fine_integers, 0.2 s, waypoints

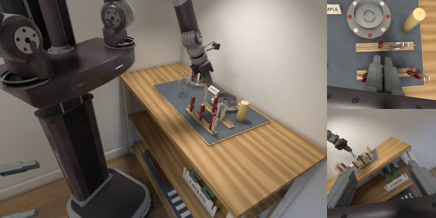R 258 -347 1019, 60 79 -7, 72 -58 -38, 94. L 398 365 1014, 32 34 -88, 72 -69 -1, 7. Base. Camera 625 -408 1408, -42 70 -57, 85 52 2
25762,-34652,101921,-17704,-4802,-13606,9400,39751,36546,101432,-26426,-11299,-6524,726,0,0,0

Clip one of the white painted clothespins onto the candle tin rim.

25855,-34601,101893,-17729,-4818,-13603,9400,42150,39257,101890,-27513,-9449,-6817,5,0,0,1
